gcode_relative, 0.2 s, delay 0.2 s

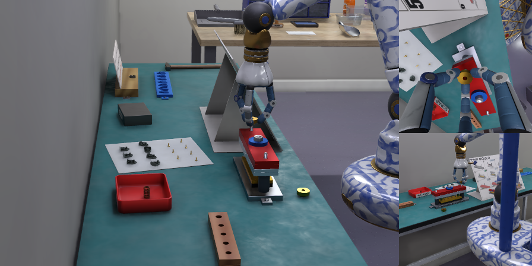R 459 -63 126, 1 0 -100, -46 89 0, 23, tips 0 -20 146, 16 9 145, -17 10 145. Base. Camera 948 1368 623, -23 -91 -34, -97 23 2

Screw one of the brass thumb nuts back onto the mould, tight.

G91 G1 X-0.8 Y-0.2 Z-4.5 A0.0 B0.0 C2.3 S8.2
M100 (index) 0.8 -1.4 0.6
